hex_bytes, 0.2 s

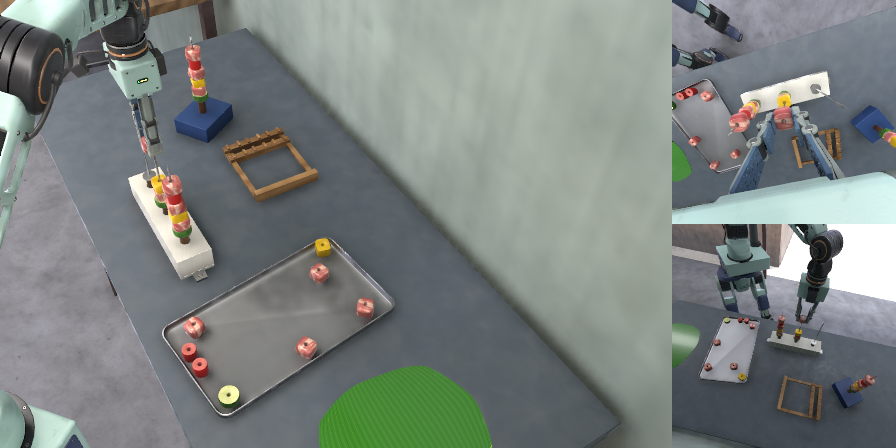R -330 802 956, 0 100 -1, -51 1 86, 28. Base. Camera 1042, 0 73 68, 100 -1 0

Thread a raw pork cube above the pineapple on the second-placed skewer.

7F98069D2800800800D31800800800
